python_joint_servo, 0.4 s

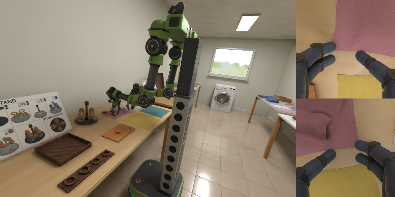R joints -11 -4 99 37 -81 110, 443 -86 864, 0 0 -100, -18 -98 0, 29, tips 0 -24 145, 12 22 147, -12 23 147. L joints -2 -1 96 40 -92 95, 459 136 862, 0 1 -100, 1 -100 -1, 30, tips 0 24 146, 12 -23 147, -12 -23 147. Torso joints 728. Base. Camera -323 1123 1381, 41 -87 -26, -89 -45 11
right.servo_j([-0.185, -0.072, 1.736, 0.653, -1.412, 1.913])
right.gripper.move(0.029)
right.move_thumb(0.000, -0.024, 0.145)
right.move_index(0.012, 0.022, 0.147)
right.move_middle(-0.012, 0.023, 0.147)
left.servo_j([-0.041, -0.013, 1.671, 0.691, -1.607, 1.661])
left.gripper.move(0.030)
left.move_thumb(0.000, 0.024, 0.146)
left.move_index(0.012, -0.023, 0.147)
left.move_middle(-0.012, -0.023, 0.147)
torso.move(0.728)
base.move(0.000, 0.000, 0.000)

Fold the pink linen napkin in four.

right.servo_j([-0.188, -0.070, 1.699, 0.656, -1.383, 1.893])
right.gripper.move(0.030)
right.move_index(0.012, 0.023, 0.147)
left.servo_j([-0.043, -0.009, 1.637, 0.691, -1.582, 1.643])
left.gripper.move(0.031)
left.move_thumb(0.000, 0.025, 0.146)
